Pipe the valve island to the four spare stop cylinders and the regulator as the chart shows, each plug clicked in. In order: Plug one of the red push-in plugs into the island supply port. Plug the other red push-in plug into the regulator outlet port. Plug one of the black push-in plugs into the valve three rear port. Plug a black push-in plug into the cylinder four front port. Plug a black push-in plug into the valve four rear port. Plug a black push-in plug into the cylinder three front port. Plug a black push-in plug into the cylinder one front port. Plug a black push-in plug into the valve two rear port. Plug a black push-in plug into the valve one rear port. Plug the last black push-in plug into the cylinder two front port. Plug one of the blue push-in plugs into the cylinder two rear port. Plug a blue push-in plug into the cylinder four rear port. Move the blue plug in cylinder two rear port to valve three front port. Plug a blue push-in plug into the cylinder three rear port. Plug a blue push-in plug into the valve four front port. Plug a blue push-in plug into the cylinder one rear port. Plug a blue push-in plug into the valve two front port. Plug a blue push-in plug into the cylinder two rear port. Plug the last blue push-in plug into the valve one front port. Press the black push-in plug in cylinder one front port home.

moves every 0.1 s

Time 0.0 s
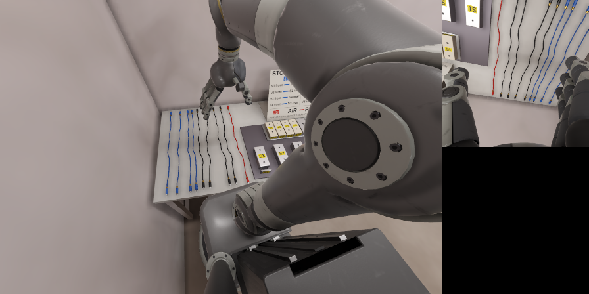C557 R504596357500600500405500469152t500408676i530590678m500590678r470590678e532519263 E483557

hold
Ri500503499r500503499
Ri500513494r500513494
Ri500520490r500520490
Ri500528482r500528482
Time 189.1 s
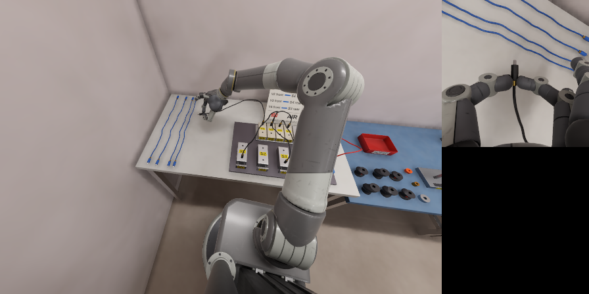C557 R473650399441580510483475595005t500484659i530598675m500512661r470599675e559550319 E513557

R513481452504490501500t500514491i500504498m500479486r500502498e521474467
R513482453505490501500m500478486r500502499e520476466
R513482453504490501500t500515491m500477485e520479465
R514482453504489502500e519482464
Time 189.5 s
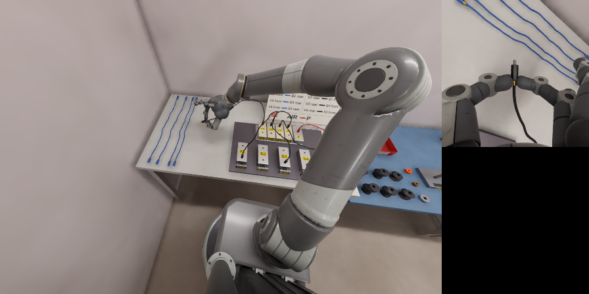C557 R479642378439579509470467589005t500484659i530601673m500512661r470601673e568539303 E513557

R515482453503488502500t500516490m500476484r500499500e518484464
R516482454502487502500i500499500m500475483
R517482455502486501500
R519483456502485501500t500517489i500498501m500474482r500499501
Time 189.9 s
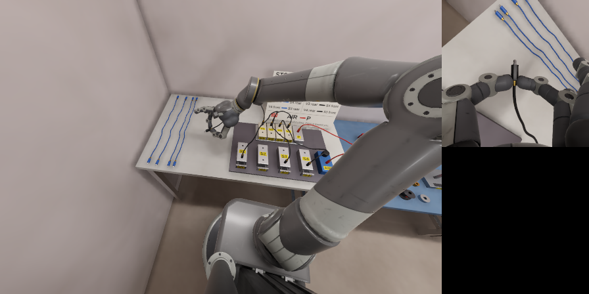C557 R487634357437578501454461580005t500484659i530600673m500512661r470600673e575531286 E513557

R521483456501483501500
R523484457500482501500t500518488i500498501m500473480r500497501
R524485461499481500500
R524486464498481498500t500518487i500497501m500472479r500497501
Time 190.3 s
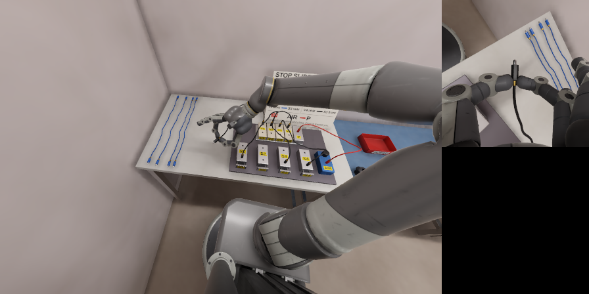C557 R497628339439578487435460565005t500484659i530598674m500512661r470597675e579528272 E513557

R524488469497481497500
R523489473497481497500
R523491477498481496500i500498501m500471479r500498501
R523492480498481495500
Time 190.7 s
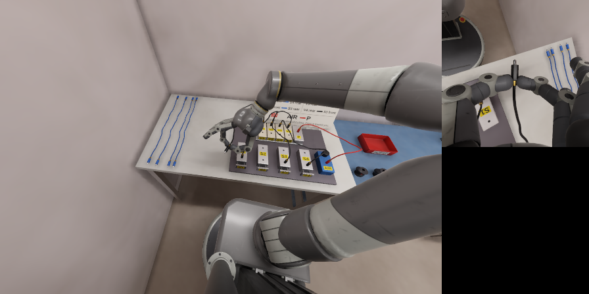C557 R508624327449581470418465545005t500484659i530595675m500512661r470596675e583528267 E513557

R522493482499482495500
R522495485500482495500
R522496488501482495500
R522497490503482495500
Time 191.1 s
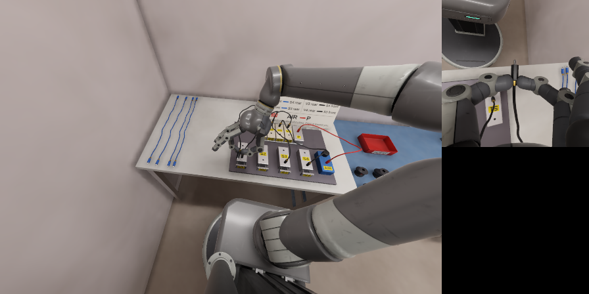C557 R518623320465585460407471521005t500484659i530594676m500512661r470595676e586530266 E513557

R521499493505482495500
R520500495506483495500
R520502498507483496500e503500493
R520503499508484498500
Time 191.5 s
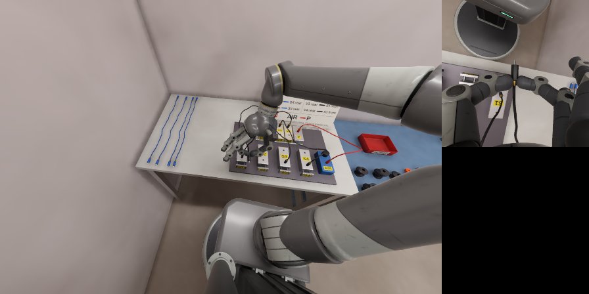C557 R527624318480591463403476493005t500484659i530594676m500512661r470595676e588530263 E513557

R519503502509484499500
R518505504510485499500
R517507506511485500500
R517507508511486502500
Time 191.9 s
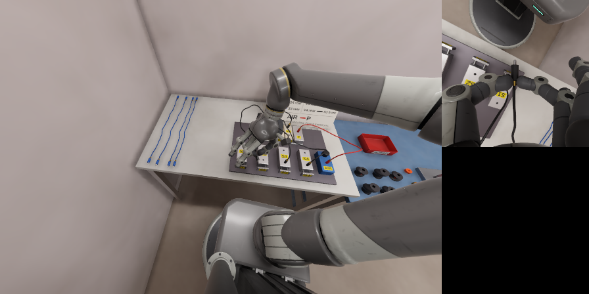C557 R535627320487596474408478467005t500484659i530594676m500512661r470595676e594533259 E513557

R517508510512487503500
R516509511512487504500
R515510512512487505500
R515512513512487505500
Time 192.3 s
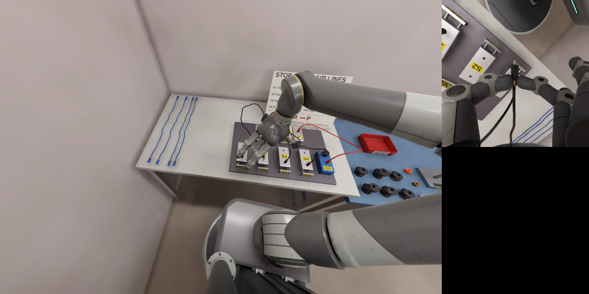C557 R542631326484598488418480446005t500484659i530594676m500512661r470595676e604540254 E513557

R515513512512488506500e522519486
R514514512512489507500
R514515512512489508500
R513518512511489509500
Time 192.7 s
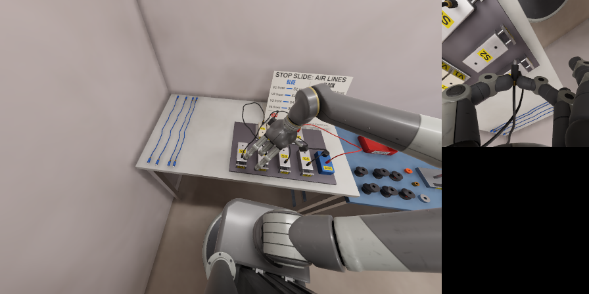C557 R548638331473596501432482429005t500484659i530594676m500512661r470595676e615550248 E513557

R512521511511490510500
R510524510512491510500
R508525508511493510500
R505524506508495509500
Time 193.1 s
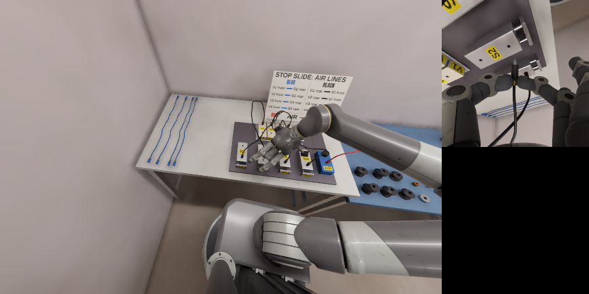C557 R551648336458590512444484419005t500484659i530594676m500512661r470595676e627566244 E513557

R502521503506497507500
R500517502505499505500
R499509500
hold
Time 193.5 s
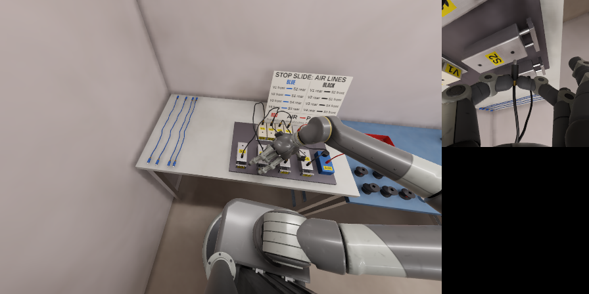C557 R551654336452586516447485417005t500484659i530594676m500512661r470595676e632576241 E513557

R500500500t500516489i500498501m500475483r500498501
Rt500512492i500495503m500480487r500494503
Rt500509494m500485491r500495502
Ri500499501r500498501
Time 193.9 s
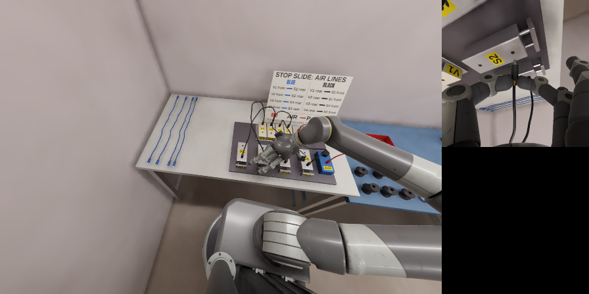C557 R551654336452586516447486417005t500484659i530591678m500512661r470590678e632575241 E513557

R500500500i500502499r500502499
R501503500501500501500
R501506500
R501508500501500500500
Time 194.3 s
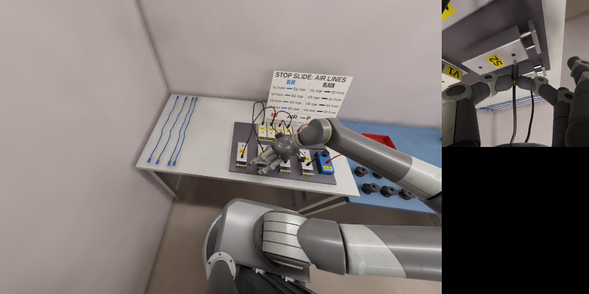C557 R552656337451586517447486416005t500484659i530593677m500512661r470592677e632577241 E513557

R501508501501500500500i500502499r500502499
R500507501
R499505501501501500500
R498504502
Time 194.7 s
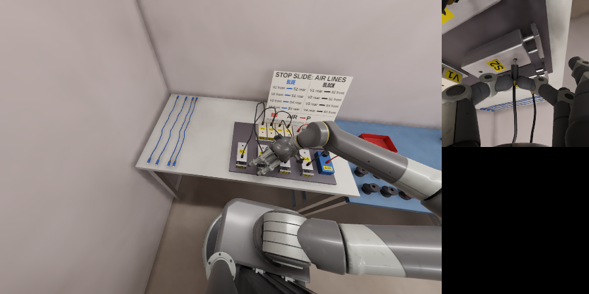C557 R551659337451585518446487417005t500484659i530594676m500512661r470594676e633578241 E513557

R497503502
R497503502
R498503501
R500503500
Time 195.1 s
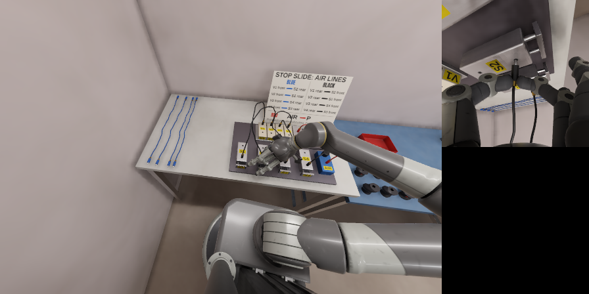C557 R551660338451586518446487417005t500484659i530594676m500512661r470594676e633578243 E513557

R501502499500499499500
R503501497498499494500t500511493m500482489
R503500497497499490500t500513491m500479486
R503500496497499488500t500515490m500477484
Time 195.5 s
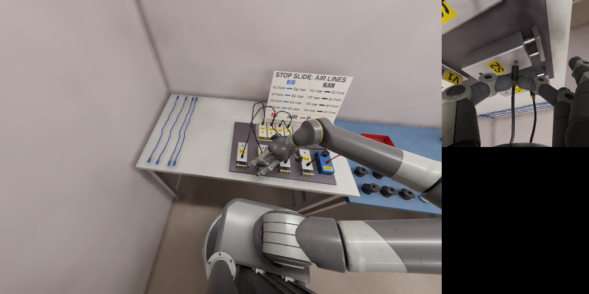C557 R552660337460590515446490416005t500484659i530594676m500512661r470594676e631572245 E513557

R503500496497499488500t500517489m500474482
R503500496496499488500t500518487m500472479
R502501496496499488500t500519487m500471479
R502501496496500488500
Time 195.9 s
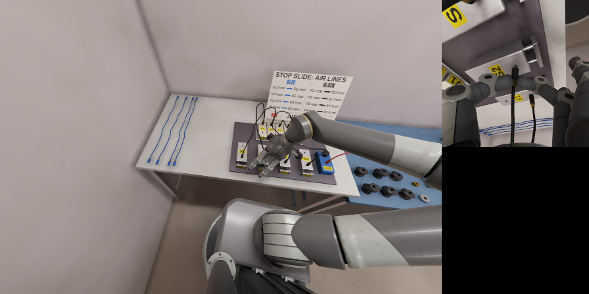C557 R553659335476597510446496416005t500484659i530594676m500512661r470594676e623559251 E513557

R502502496497500489500
R501504497
R500506499499500498500
R501507499
